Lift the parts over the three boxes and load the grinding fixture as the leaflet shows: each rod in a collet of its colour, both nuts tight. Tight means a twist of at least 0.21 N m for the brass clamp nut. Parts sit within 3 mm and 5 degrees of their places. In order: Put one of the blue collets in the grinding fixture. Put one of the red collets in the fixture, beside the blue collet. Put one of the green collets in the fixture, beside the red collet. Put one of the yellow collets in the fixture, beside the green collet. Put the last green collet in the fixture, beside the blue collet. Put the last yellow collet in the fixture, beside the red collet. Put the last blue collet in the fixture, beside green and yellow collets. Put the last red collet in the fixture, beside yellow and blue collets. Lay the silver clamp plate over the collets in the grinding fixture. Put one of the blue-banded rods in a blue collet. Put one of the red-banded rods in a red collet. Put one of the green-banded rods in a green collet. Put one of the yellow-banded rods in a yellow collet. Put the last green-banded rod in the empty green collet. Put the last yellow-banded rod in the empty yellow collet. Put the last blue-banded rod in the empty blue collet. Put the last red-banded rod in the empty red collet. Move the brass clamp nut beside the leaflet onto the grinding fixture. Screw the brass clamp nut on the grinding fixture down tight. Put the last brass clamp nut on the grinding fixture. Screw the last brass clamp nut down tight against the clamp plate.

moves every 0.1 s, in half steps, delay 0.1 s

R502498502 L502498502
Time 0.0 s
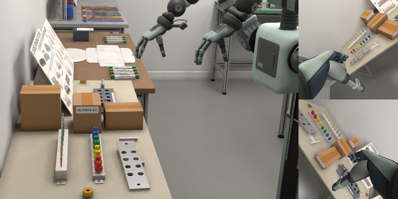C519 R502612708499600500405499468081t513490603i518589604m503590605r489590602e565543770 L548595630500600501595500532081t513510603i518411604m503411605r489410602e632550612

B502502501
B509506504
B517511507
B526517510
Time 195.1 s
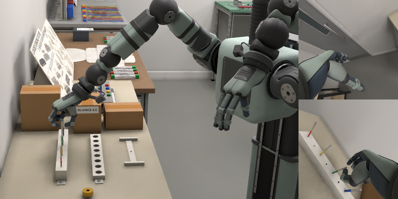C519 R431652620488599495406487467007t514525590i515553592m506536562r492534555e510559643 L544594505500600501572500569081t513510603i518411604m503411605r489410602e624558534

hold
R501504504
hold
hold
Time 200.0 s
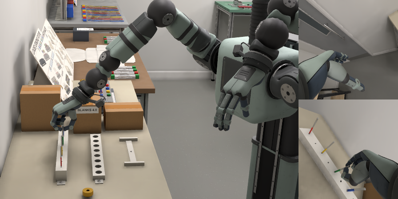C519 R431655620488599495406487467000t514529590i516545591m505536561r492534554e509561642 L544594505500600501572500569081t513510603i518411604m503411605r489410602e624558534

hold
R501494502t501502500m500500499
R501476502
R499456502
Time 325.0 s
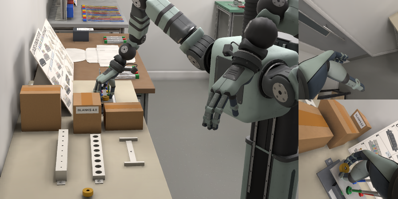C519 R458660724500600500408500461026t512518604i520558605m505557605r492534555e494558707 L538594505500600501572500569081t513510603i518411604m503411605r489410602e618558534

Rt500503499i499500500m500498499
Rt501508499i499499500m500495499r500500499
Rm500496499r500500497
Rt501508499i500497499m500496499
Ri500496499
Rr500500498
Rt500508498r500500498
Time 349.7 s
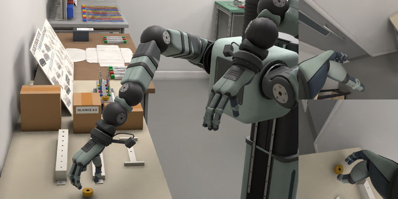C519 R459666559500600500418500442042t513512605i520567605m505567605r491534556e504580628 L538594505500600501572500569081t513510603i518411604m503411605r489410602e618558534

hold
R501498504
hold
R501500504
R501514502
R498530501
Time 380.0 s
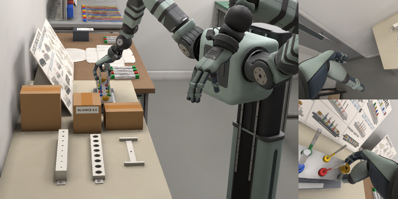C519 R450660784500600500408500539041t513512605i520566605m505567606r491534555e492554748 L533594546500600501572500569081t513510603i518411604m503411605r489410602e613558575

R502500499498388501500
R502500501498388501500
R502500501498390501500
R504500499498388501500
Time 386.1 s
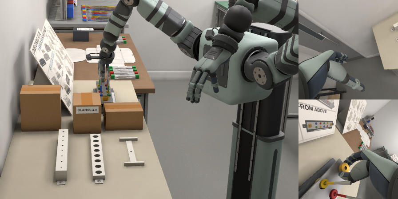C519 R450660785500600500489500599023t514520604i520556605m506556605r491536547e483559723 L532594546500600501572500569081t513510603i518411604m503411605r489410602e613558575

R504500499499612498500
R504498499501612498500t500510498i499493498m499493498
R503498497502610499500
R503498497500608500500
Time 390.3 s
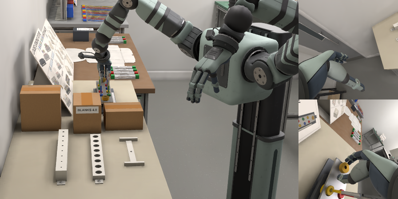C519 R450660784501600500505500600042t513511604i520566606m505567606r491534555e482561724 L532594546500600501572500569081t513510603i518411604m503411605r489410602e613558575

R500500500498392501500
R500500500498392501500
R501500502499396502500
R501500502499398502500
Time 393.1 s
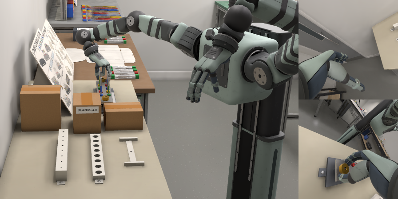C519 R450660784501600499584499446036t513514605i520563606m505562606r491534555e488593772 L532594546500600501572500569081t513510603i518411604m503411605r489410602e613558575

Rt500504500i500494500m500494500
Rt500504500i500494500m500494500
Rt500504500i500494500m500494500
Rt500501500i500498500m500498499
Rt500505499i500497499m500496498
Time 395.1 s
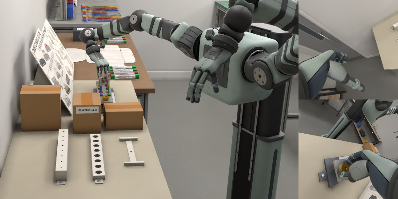C519 R450660784500600500559500419023t513520604i520556605m505556606r491535548e492592777 L532594546500600501572500569081t513510603i518411604m503411605r489410602e613558575

R501502498500604500500
R501500496500606500500
R501498498500610500500e490412457
R502500499500610500500e482418443
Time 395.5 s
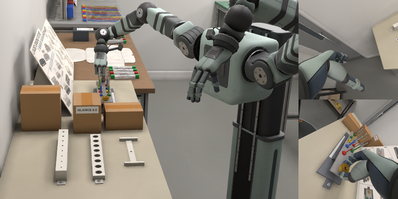C519 R450660784500600500485500401023t512519605i520555605m505554605r491535548e498582778 L533594547500600500572500569081t513510603i518411604m503411605r489410602e613558575

R502500501500610500500
R502498501502610499500t503513497i499496499r500501499
R502500501502610499500
R502500501502610501500e490446430
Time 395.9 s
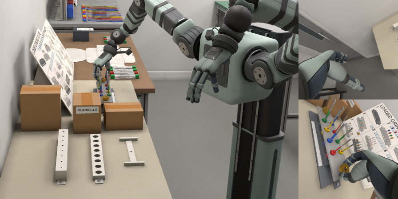C519 R449660784501600499417500444023t512519604i520554605m505555605r491536547e495566767 L532594546500600501572500569081t513510603i518411604m503411605r489410602e613558575

R504500501502610499500
R504500499502610499500
R504500499502608499500
R504500499501606498500i499493499
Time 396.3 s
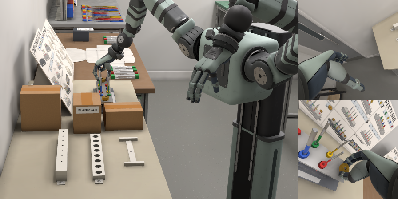C519 R449660785500600500402500521023t513520604i520556605m505555606r491536547e493555751 L532594546500600500572500569081t513510603i518411604m503411605r489410602e613558575

R504502499501604498500
R504502499501604498500
R504500499502608499500
R504500499502610499500
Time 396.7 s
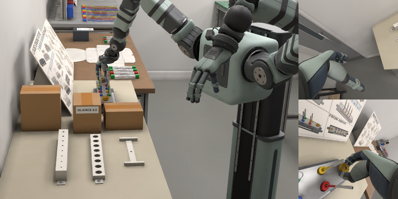C519 R450660785500600500445500583023t514520604i520556606m505556606r491536547e487555731 L532594546500600501572500569081t513510603i518411604m503411605r489410602e613558575

R504500499501612498500
R504500499499612498500
R502500499500610500500
R502500499502610499500
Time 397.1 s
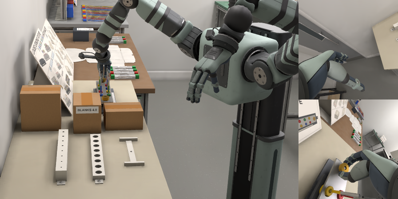C519 R450660785500600500523500597023t514520604i520556606m505555606r491536547e481562726 L532594546500600501572500569081t513510603i518411604m503411605r489410602e613558575

R503500497502610499500t499512498i499493498
R503500497500610500500
R501498498500610500500
R501498498500610500500
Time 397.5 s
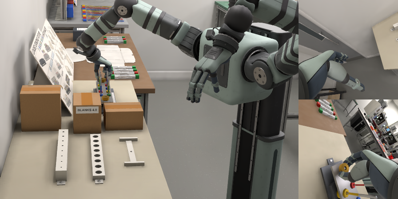C519 R450660785500600501587500550023t513520605i520555606m505555606r491536547e476573735 L532594546500600501572500569081t513510603i518411604m503411605r489410602e613558575

R501498498500610500500
R501498498498608501500
R502498499500608500500
R502498499500604500500e524532568
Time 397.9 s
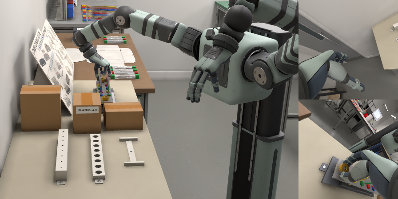C519 R450660784500600501598500481023t512520605i520556606m505555606r491536547e476586750 L532594546500600501572500569081t513510603i518411604m503411605r489410602e613558575

R502498499500568500500
R501498498498526501500t502511497
R501498498
hold
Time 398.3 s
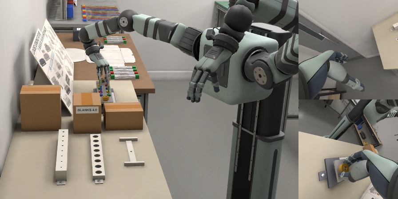C519 R450660784501600499569499428023t512520605i520556606m505556606r491536547e479590759 L533594546500600500572500569081t513510603i518411604m503411605r489410602e613558575

Rt501510498i499495498m500495498
Rt500504499i500498499m500498499
Rt499500500i500501500m500501500
Rt500499500
Ri500501500m500501500
Rt500499500m500501500
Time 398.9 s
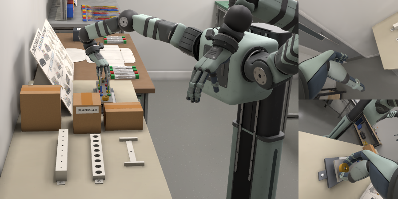C519 R450660784501600499570499428027t513518605i520558606m506557606r491536547e480590759 L532594546500600501572500569081t513510603i518411604m503411605r489410602e613558575

Rt500497500i500503500m500503500
Rt499494500i499508500m500507500r500499502
Rt500492500i499509500m500509500r500499504
Rt500495500r500499504
Rt500499500r500499505
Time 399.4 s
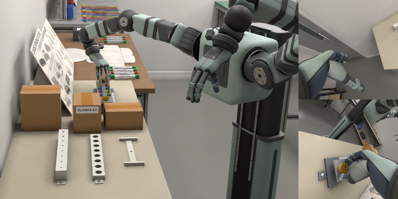C519 R450660784501600499570499428041t513512605i520565606m506565606r491535549e480590759 L532594546500600501572500569081t513510603i518411604m503411605r489410602e613558575

Rm500501499r500499504
Rr500499504
hold
R502498501502496501500
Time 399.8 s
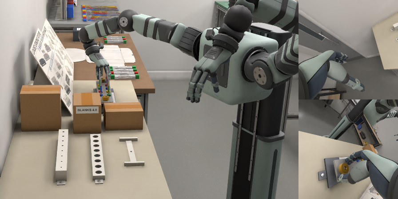C519 R450660784501600499570499428042t513512605i520567606m506567605r491534554e480590759 L532594546500600501572500569081t513510603i518411604m503411605r489410602e613558575

R504498501501460502500
R504498499500418500500
R501498498500398500500
R501498498500392500500
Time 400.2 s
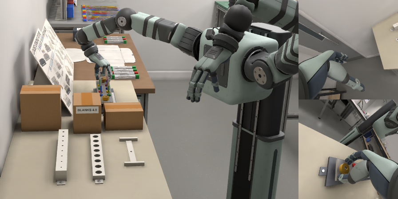C519 R450660785500600500592500461042t513512605i520567606m506567605r491534555e477588754 L532594547500600500572500569081t513510603i518411604m503411605r489410602e613558575

R504496499500392500500
R504496501500394500500
R504498501498394501500
R502500501498392501500
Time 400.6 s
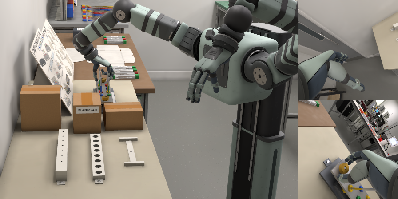C519 R450660784500600500592500538042t513512605i520567606m506567605r491534555e476577739 L532594546500600501572500569081t513510603i518411604m503411605r489410602e613558575

R502498501500392500500e518446439
R500498500501394502500
R500500500499392502500
R502500501498392501500
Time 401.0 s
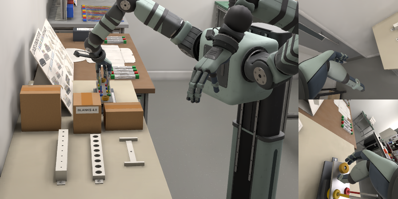C519 R450660784500600500537500593042t513512605i520567606m506567605r491534555e480565728 L532594546500600501572500569081t513510603i518411604m503411605r489410602e613558575

R502500501500392500500
R501500502499394502500
R499498502499394502500
R499498502499394502500
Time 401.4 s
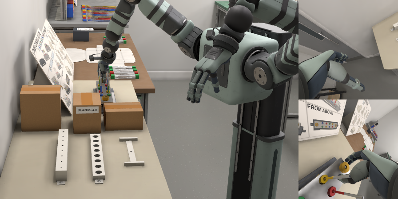C519 R450660784501600499459501591042t513512605i520567606m506567605r491534555e485557727 L533594546500600501572500569081t513510603i518411604m503411605r489410602e613558575

R501500502499398502500
R501500502499396502500
R498500501498394501500
R500500500498392501500
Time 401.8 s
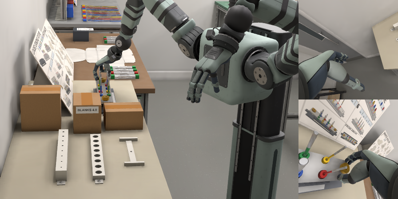C519 R450660784500600500407500538042t513512605i520567606m506567605r491534555e492554744 L533594546500600501572500569081t513510603i518411604m503411605r489410602e613558575

R500498500498390501500
R502498501499390502500
R502500501498390501500
R504500501500392500500
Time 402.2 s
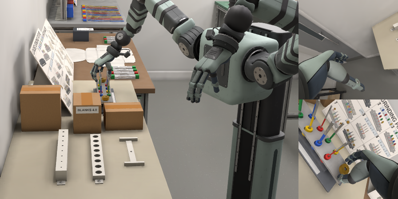C519 R449660784500600500405500469042t513512605i520567606m506567605r491534555e495561762 L532594546500600501572500569081t513510603i518411604m503411605r489410602e613558575

R504500499500392500500
R503498497498392501500
R504498499498398501500
R505500503500406500500
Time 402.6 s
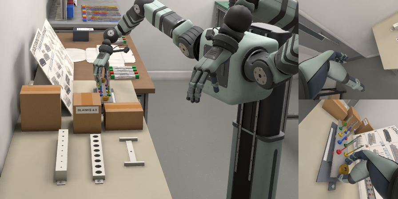C519 R449660784500600499465500406042t513512605i520567606m506567605r491534555e495576774 L532594546500600501572500569081t513510603i518411604m503411605r489410602e613558575

R504500505502408499500e511574532
R504496505500404500500 L504500499
R504492499498398499500
R506494500500396500500
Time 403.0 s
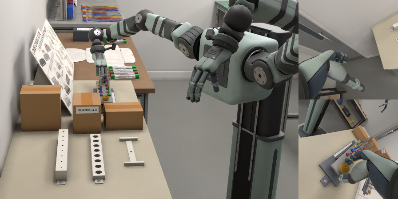C519 R450660785500600499534500406042t513512605i520567606m506567605r491534555e497593780 L532594547500600500572500569081t513510603i518411604m503411605r489410602e613558575

R503494497500394500500
R501496498500392500500e450484442
R501498498500404500500
R503498497500444500500
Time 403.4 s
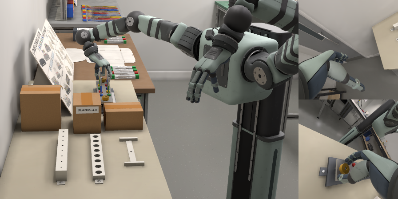C519 R450660784500600500591500458042t513512605i520567606m506567605r491534555e487593771 L532594546500600500572500569081t513510603i518411604m503411605r489410602e613558575

R504498499
hold
hold
Rt500503500i500497500m500498500
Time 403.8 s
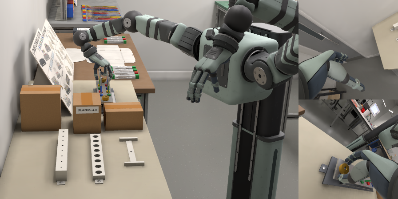C519 R450660784500600500596500472042t513512605i520567606m506567605r491534555e484592767 L533594546500600500572500569081t513510603i518411604m503411605r489410602e613558575

R502500499t500505500i500495500m500495500
Rt500505500i500495500
Rt500505500i500494500m500495500
Rt500505500i500494500m500495500
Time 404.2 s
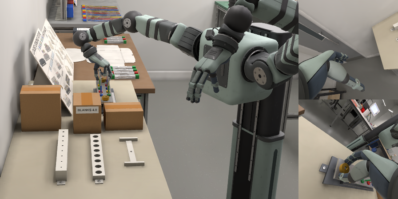C519 R450660784500600500596500472033t513516605i519562606m506562605r491534555e484592767 L532594546500600501572500569081t513510603i518411604m503411605r489410602e613558575

R504498499t500504500i500494500m500495500
Rt500505500i500494500m500495500
Rt500500499i500494499m500495500
Rt500503499i500497499m500499500
Rt500509498i500496499m500498499r500500499
R502498499500508500500t501515497i499494498m500496498r500500497
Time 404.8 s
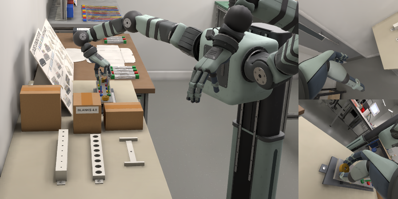C519 R450660784500600500596500472025t513518605i520556606m506557606r491534555e484592767 L532594546500600501572500569081t513510603i518411604m503411605r489410602e613558575

R502498499500544500500t501517496i499493498m499494498
R502498499500586500500i499492497
R504498499501606502500i499491498m499493498r500500498
R504498499501610502500r500500498
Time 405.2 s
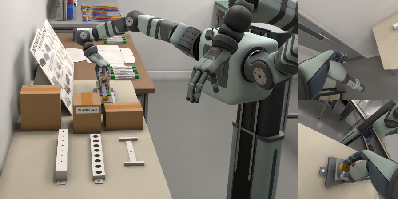C519 R450660784501600500582500443023t512521604i520556605m505557605r491534552e488592772 L532594546500600501572500569081t513510603i518411604m503411605r489410602e613558575

R501498498500610500500t503514497r500500498
R501500496500608500500
R501500496502608499500m500493497r500501498
R501500498500610500500e501424473
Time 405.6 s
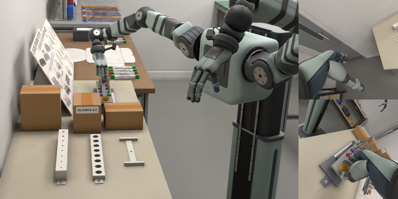C519 R450660784500600500525500403022t512521604i521556606m505556605r491534550e497588780 L533594546500600501572500569081t513510603i518411604m503411605r489410602e613558575

R502498499500610500500e482426451
R500498500500612500500t502516496m500496499r500501498
R500498500501612502500
R502498499502606501500
